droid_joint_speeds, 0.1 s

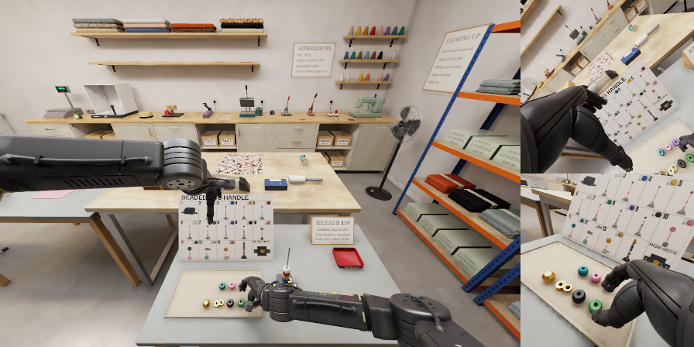R joints 46 27 -92 96 9 -39 99, 449 49 56, -8 49 -87, 99 16 0, 38, tips 12 14 104, 20 64 105, 5 65 105, -8 34 51, -18 33 46. L joints 127 40 -113 118 78 -70 80, 502 114 424, 0 0 -100, -100 0 0, 81, tips 13 10 103, 18 -89 104, 3 -90 105, -11 -90 102, -24 -88 86. Torso joints 821. Base. Camera 145 -1 735, 86 -2 -51, -2 -100 0

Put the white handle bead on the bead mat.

[0.06, 0.66, 0.19, 0.76, 0.11, -0.35, 0.10, 0.52, 0.000, 0.000, 0.000, 0.000, 0.000, 0.000, 0.000, 0.000, 0.000, 0.000, 0.000, 0.000, 0.000, 0.000, 0.000, 0.00, 0.00, 0.00, 0.00, 0.00, 0.00, -0.01, 0.00, 0.000, 0.000, 0.000, 0.000, 0.000, 0.000, 0.000, 0.000, 0.000, 0.000, 0.000, 0.000, 0.000, 0.000, 0.000, -0.002, 0.000, 0.000, 0.00]
